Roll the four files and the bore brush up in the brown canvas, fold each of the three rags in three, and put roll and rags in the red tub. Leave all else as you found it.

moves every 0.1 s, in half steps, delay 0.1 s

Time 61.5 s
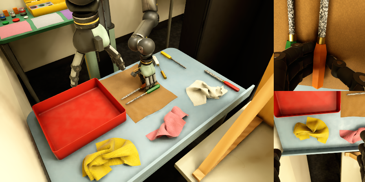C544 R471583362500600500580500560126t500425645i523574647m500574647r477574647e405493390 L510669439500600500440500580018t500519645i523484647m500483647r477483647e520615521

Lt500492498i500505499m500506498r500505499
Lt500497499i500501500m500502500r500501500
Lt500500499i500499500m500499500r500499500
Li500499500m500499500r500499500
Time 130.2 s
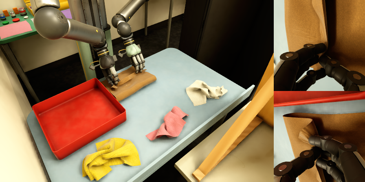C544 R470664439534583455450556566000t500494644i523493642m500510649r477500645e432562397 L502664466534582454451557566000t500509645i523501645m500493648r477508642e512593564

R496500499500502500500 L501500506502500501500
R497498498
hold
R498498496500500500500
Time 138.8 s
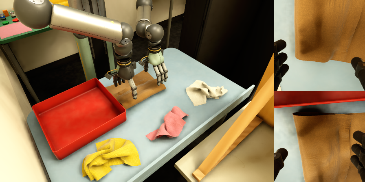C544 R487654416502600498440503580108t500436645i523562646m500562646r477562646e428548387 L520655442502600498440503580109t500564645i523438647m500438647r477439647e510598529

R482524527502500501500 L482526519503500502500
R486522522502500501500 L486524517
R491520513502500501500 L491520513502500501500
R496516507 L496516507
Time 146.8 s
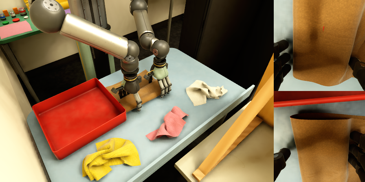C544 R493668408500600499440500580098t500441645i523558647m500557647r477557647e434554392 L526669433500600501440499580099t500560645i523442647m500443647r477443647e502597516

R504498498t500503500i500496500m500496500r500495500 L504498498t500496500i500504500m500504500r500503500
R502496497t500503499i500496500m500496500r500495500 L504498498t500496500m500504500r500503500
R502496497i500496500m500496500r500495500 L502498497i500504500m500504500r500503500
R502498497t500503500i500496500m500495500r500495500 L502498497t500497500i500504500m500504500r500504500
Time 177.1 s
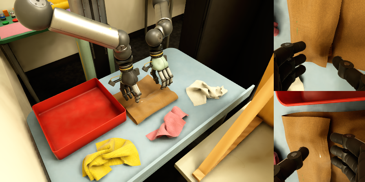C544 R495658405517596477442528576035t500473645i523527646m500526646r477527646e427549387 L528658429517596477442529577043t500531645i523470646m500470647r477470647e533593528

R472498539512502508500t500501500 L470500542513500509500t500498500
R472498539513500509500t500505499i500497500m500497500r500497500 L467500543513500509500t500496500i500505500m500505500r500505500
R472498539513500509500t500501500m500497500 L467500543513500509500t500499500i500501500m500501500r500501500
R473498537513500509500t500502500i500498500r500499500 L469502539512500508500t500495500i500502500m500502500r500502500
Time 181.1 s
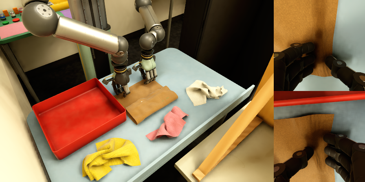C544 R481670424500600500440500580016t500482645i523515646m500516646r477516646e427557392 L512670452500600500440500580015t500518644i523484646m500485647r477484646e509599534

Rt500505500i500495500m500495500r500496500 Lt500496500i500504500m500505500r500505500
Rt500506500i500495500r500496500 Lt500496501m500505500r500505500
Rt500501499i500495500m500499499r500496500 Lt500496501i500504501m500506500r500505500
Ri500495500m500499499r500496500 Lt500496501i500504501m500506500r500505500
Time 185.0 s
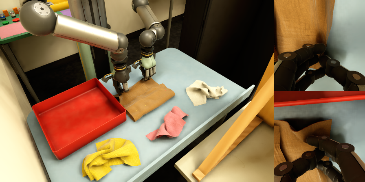C544 R480666425500600500440500580000t500499639i523490641m500510646r477494643e427555391 L512666452500600499440501580000t500509645i523501644m500492648r477505642e505599535

R497490505 L497490508
hold
hold
R497498501
hold
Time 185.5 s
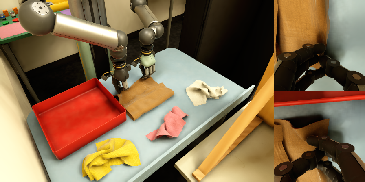C544 R480664425500600500440500580000t500499639i523490641m500510646r477493643e426555390 L511664453500600500440500580000t500509645i523501644m500492648r477505642e502599535

hold
Rr500497498
Rt500500499i500508503m500496498r500505501 L498500503
R499500502502500501500t500486504i500518504m500506500r500517503 L498502503
Rt500477506i500530505m500513501r500522503 L499504504
Rt500478505i500524503r500524502 L499504502
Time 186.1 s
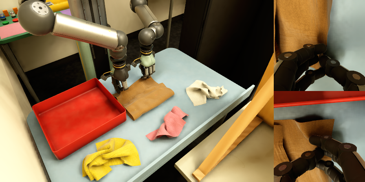C544 R480664425500600500440500580000t500497640i523497644m500511646r477499644e426554390 L511665453500600500440500580000t500508645i523503643m500492648r477505642e502599535

R502498501502500501500t500485503i500518501r500517501 L499506502
R502500501m500504500 L498506503
R501500503502500501500i500505500 L498506503
L498506503
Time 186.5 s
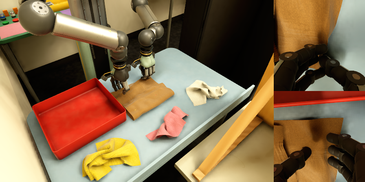C544 R480664425499600501440498580027t500477645i523520646m500522647r477521646e426554390 L511666453500600500440500580000t500508645i523503643m500492648r477505642e504599536

R499498502502500501500 L498506503
L498506503
R500500500 L499504504
L499502504
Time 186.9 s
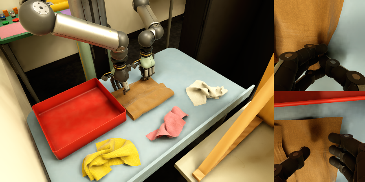C544 R480664425498600503440497580030t500475645i523523646m500523647r477523647e426554390 L511668453500600500440500580000t500508645i523503643m500492648r477505642e506599536

L498502503
hold
hold
hold
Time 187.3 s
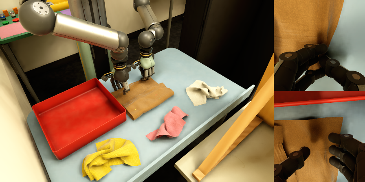C544 R480665425498600503440497580030t500475645i523523646m500523647r477523647e427555390 L510668454500600500440500580000t500508645i523503643m500492648r477505642e506599537

hold
R496504507502500501500
R491510513
R489514517
R490514515
R494512508
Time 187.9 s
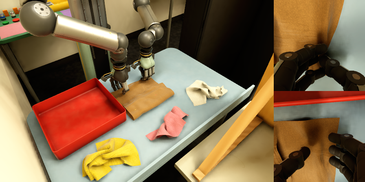C544 R478667427498600504440496580030t500475645i523523646m500523647r477523647e426556391 L510668454500600500440500580000t500508645i523503643m500492648r477505642e506599537

R498510503
R499508502
R499506502
R499504502
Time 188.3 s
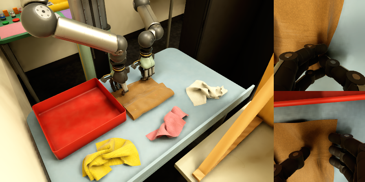C544 R478669428498600504440496580030t500475645i523523646m500524647r477523647e426557392 L510668454500600500440500580000t500508645i523503643m500492648r477505642e506599537

R499504502
Rt500499500
R498504503
Rt500498500
Rt500498501
Rt500500501i500499500m500498500r500498500
Rt500503501i500496500m500494500r500495500
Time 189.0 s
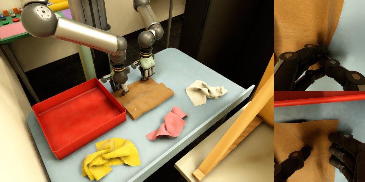C544 R478670428498600503440497580030t500476644i523523646m500523647r477523647e426558392 L510668454500600500440500580000t500508645i523503643m500492648r477505642e506599537

hold
Rt500504500i500496500m500494499r500495500
Rt500504500i500496500m500494500r500495500
Rt500504500i500496500m500495500r500495500
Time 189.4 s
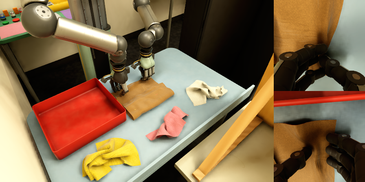C544 R478670428498600503440497580021t500479645i523519646m500517647r477518647e426558392 L510668454500600500440500580000t500508645i523503643m500492648r477505642e506599537

Rt500504500i500496500m500495500r500495500
Rt500504500i500496500m500495500r500495500
Rt500504500i500496500m500495500r500495500
Rt500504500i500496500m500495500r500495500
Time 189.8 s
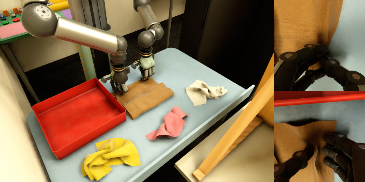C544 R478670428498600503440497580011t500482644i523515646m500511647r477512647e426558392 L510668454500600500440500580000t500508645i523504643m500492648r477505642e506599537

Ri500496501m500495500r500495500
Rt500504501i500496501m500495500r500495500
Ri500495500m500495500r500495500
Rt500504501i500494500m500494500r500495500
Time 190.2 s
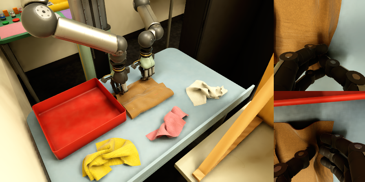C544 R478669428498600503440496580003t500485645i523510647m500506647r477507647e426558392 L510668454500600500440500580000t500508645i523504643m500492648r477505642e506599537

Rt500505500i500494500m500494500r500494500
Rt500501500i500494500m500495499
Ri500494499m500497498
Rt500510496i500496498m500492497r500496498
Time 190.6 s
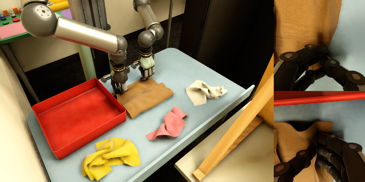C544 R478669428498600503440496580001t500486646i523504647m500504648r477501647e426558392 L510668454500600500440500580000t500508645i523504642m500492648r477505642e506599537

Rt500518492i500493496m500488495r500493496
Rt500524488i500491495m500485493r500490494
Ri500493496
Rr500494497
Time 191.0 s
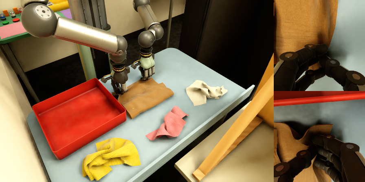C544 R478669428498600503440496580000t500487645i523496643m500505648r477496644e426558392 L510668454500600500440500580000t500508645i523504642m500492649r477505642e506599537

hold
R497504501
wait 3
R497506501
hold
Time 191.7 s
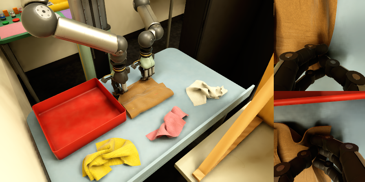C544 R478669428498600504440496580000t500489645i523495643m500506648r477495644e426557392 L510668454500600500440500580000t500508645i523504642m500492649r477505642e506599537

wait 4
R495502504497500501500 L498498503
R493500507494502498500 L496496507498500499500
R490496512492502494500 L493496510495500497500
R487490516490500493500 L490494515493500496500
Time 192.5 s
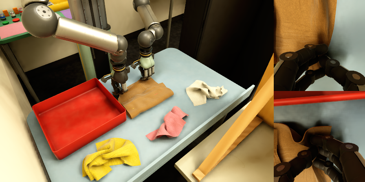C544 R478669428499600502440498580000t500489645i523495642m500506648r477495644e426558392 L510668454500600499440501580000t500508645i523504643m500492648r477505642e506599537

R486490517490500493500 L491494518494500494500
R486490517492500494500t500518490m500481492 L488496518495500497500
R485492519494500494500 L488496518495500497500
R485494519496500495500t500511494 L485496519
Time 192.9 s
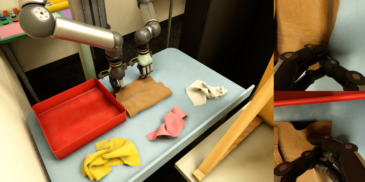C544 R475667431503600495440506580000t500498641i523494642m500507649r477493643e424558392 L508667457504600495440506580000t500508645i523503643m500491649r477505642e512598543

R483496522497500498500m500481491 L484496521497502498500m500518492
R483496525497500498500 L482496524497500498500
R482496527497500498500r500499500 L482498527497500498500
R480496527497500498500i500499500 L480498527497500498500
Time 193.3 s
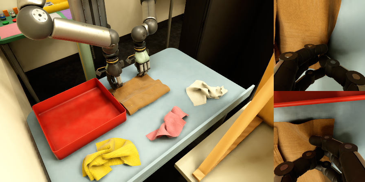C544 R472667435506600493440509580000t500499640i523493642m500507649r477491642e422560392 L505666460506600493440509580000t500508645i523503643m500491649r477505642e517596549

R481498526497500498500 L482496524
R482498524497500498500t500507497i500503501m500486493r500504501e502504504 L483498522498500499500
R484498521t500502499i500505502m500490494r500508502 L484498521497500498500
R488498518498500499500t500497502i500507504m500494496r500510504 L485498519
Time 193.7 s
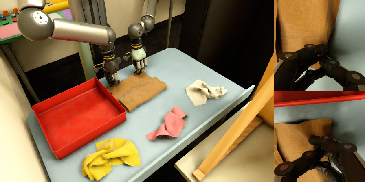C544 R468666441508599490441512580000t500499641i523493642m500508650r477491642e421561393 L501666466507599491440512579000t500508645i523503643m500491649r477506642e523594553

R490498515t500493502i500507503m500495497r500509503 L490498515
R493498510i500505502 L493500510t500483490
Ri500503501m500496498r500503501 L496500507
R498500503m500496498 Lt500490494
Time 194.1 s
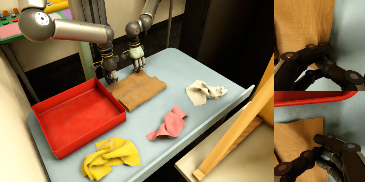C544 R466666444508599489441513579000t500494642i523501645m500508648r477501645e421562394 L499666469508599489440513579000t500499640i523506642m500491649r477506642e527593554

hold
hold
R499492497503500502500
R499484494507500504500t500500501
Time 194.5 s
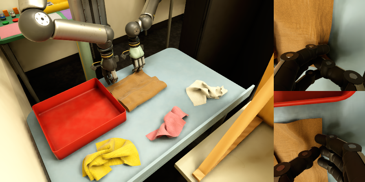C544 R466666444508599489441513579000t500492643i523502646m500507648r477502646e421563394 L499666469508599489440513579000t500499640i523506642m500490649r477506642e527593554

R500478493510500507500
R498476492511500509500
R501476491511500509500t500501500m500496498
R499482494510500507500
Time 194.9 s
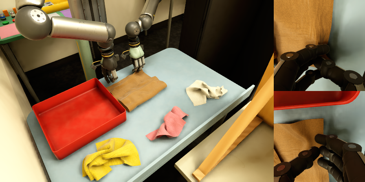C544 R466662442503600496440505580000t500492643i523502646m500507648r477502646e421559392 L499666469508599490440513579000t500499640i523506642m500490649r477506642e527593554

R499490497505500503500
Rt500501500
hold
hold
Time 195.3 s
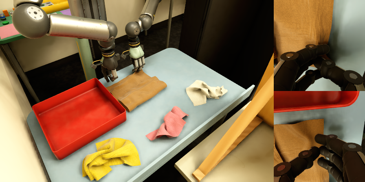C544 R466660441500600500440500580000t500492643i523502646m500506647r477502646e420557391 L499666469508599489440513579000t500499640i523506642m500490649r477506642e527593554

hold
Rt500501500
R501500503
R501502503
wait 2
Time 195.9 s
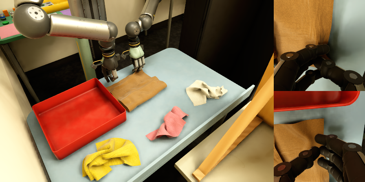C544 R466660442500600500440500580000t500492643i523502646m500506647r477502646e421558391 L499666469508599490440513579000t500499640i523506642m500490649r477506642e527593554

hold
Rt500498502i500505502m500499500r500505502
Rt500486506i500526508m500516505r500527507
Rt500460509i500562504m500536506r500567502
Rt500446503i500579491m500553501r500583488
Rt500451499i500566483m500549496r500572477
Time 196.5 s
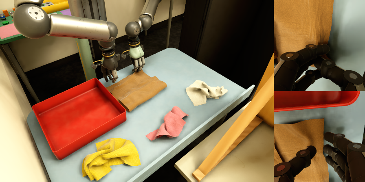C544 R466660442500600500440500580023t500480649i523528654m500521652r477529653e421558391 L499666469508599490440513579000t500499640i523506642m500490649r477506642e527593554

Rt500464493i500545478m500534493
Rt500478493i500521486m500519494
Rt500487495i500512490m500509497r500507494
hold
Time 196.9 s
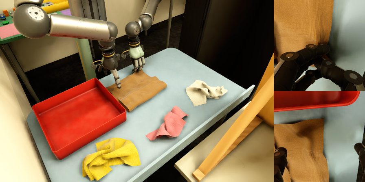C544 R466660442500600500440500580121t500431648i523597634m500570648r477599632e421558391 L499666469508599490440513579000t500499640i523506642m500490649r477506642e527593554

Rt500500499m500497500
Rt500506499m500492500
Rt500509500m500490500
R500500500t500510499m500490499 L499500502
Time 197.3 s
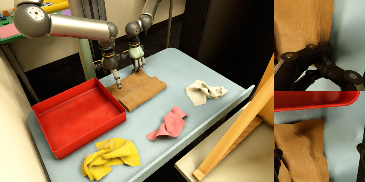C544 R466660442500600500440500580123t500428646i523602629m500569647r477602629e421558391 L499666469508599490440513579000t500499640i523506642m500490649r477506642e527593554

R501502498t500509499m500490499
R503502499t500508500m500489500 L500502500502500501500
R502502501t500507500m500489500
R503502499t500507500m500489500 L498502503502500501500
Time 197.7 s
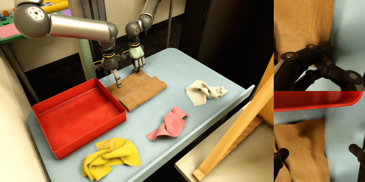C544 R466661441500600500440500580099t500439645i523602629m500556646r477603629e421558391 L499666469508599490440513579000t500499640i523506642m500490649r477506642e526593554

R501502498t500507500m500489500 L498502503502500501500
R503502499t500508499m500489500 L499502502503500502500
R503504499t500508499m500488500 L500502500
R503504499t500509500m500488500 L497502501502500501500
